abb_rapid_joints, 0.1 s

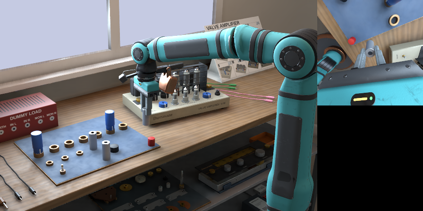R joints -1 -3 108 0 75 112, 616 14 115, 0 0 -100, 93 -36 0, 26. Camera -352 1100 762, 59 -70 -40, -76 -64 1
MoveAbsJ [-1.3,-3.3,108.0,0.3,75.0,112.2], vmax, fine, tool0;
g_MoveTo 26.1;

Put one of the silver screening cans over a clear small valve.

MoveAbsJ [5.1,-3.3,105.7,-0.1,77.4,106.0], vmax, fine, tool0;
g_MoveTo 0.5;
